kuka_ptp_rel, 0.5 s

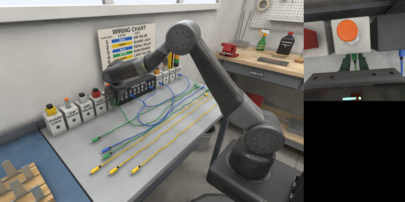R joints -21 54 59 -7 53 24, 732 167 48, 25 0 -97, 0 -100 0, 21. Torso joints 420. Base. Camera 16 627 556, 59 -63 -51, -72 -69 1

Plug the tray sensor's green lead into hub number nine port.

PTP_REL {A1 1.55, A2 -10.18, A3 7.75, A4 -1.25, A5 2.64, A6 5.21}
